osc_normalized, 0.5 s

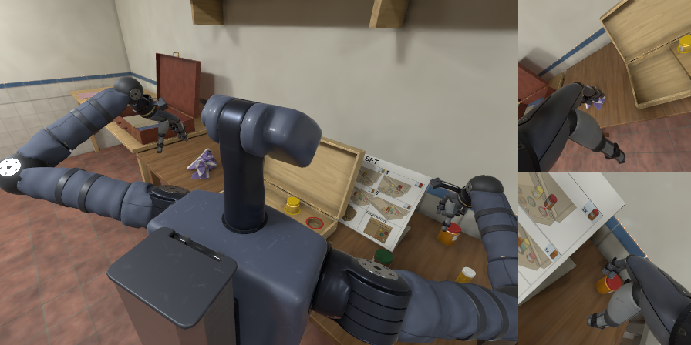R 638 -433 151, 0 0 -100, 100 2 0, 78, tips 15 0 125, 23 93 125, 6 93 126, -10 40 66, -21 39 59. L 310 452 354, 0 0 -100, -100 0 0, 96, tips 15 12 123, 21 -106 124, 4 -106 125, -13 -107 122, -28 -104 102. Base. Camera -229 -176 708, 76 40 -51, 48 -88 2

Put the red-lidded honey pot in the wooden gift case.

[0.513, -0.357, -0.107, 0.000, -0.002, -0.070, -0.62, 0.000, 0.000, 0.000, 0.000, 0.000, 0.000, 0.000, 0.000, 0.000, 0.000, 0.000, 0.000, 0.000, 0.000, 0.000, 0.000, 0.000, 0.000, 0.000, 0.000, 0.000, -1.00, 0.000, 0.000, 0.000, 0.000, 0.000, 0.000, 0.000, 0.000, 0.000, 0.000, 0.000, 0.000, 0.000, 0.000, 0.000, 0.000, 0.000, 0.000]
